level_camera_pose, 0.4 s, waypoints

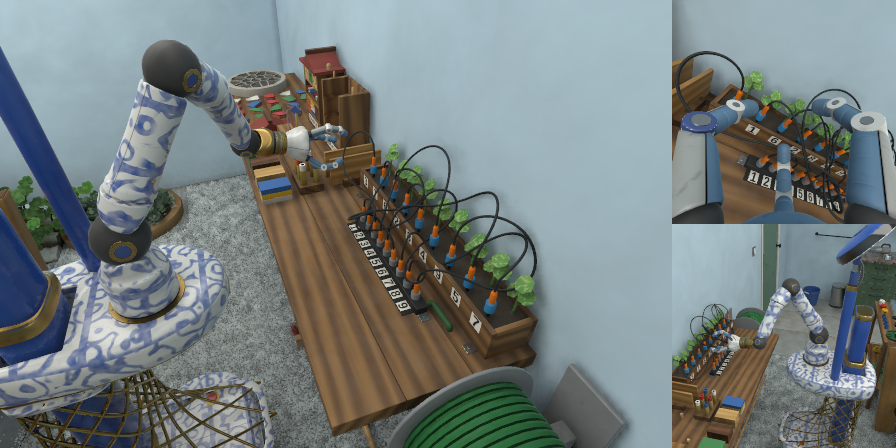R -12 497 1008, 93 21 31, 33 -7 -94, 69, tips 0 -41 146, 38 22 146, -37 21 146. Base. Camera 750, -2 61 79, 100 3 0
R497624502593521531533493406069t500500500i500500500m500500500 B500500500

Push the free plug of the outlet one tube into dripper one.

R485621498586543529535494406070t500498500
